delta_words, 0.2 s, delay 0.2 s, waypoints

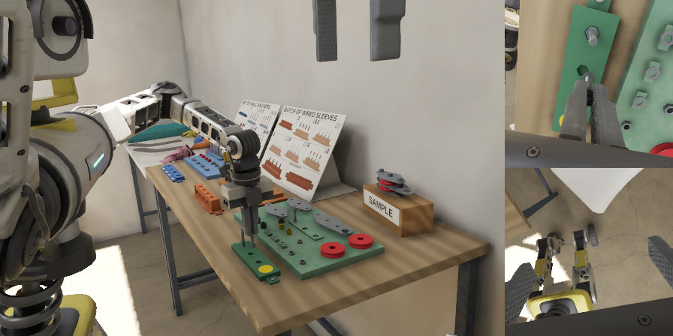R 88 -2 363, 0 100 0, 18 0 -98, 110. L -37 393 853, 0 100 1, 91 0 41, 6. Base. Camera 1308, -2 27 96, 100 9 0

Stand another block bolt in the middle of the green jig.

R left 1 near 1 L left 4 down 10 near 4 tipaway 0 close 6 B500500500
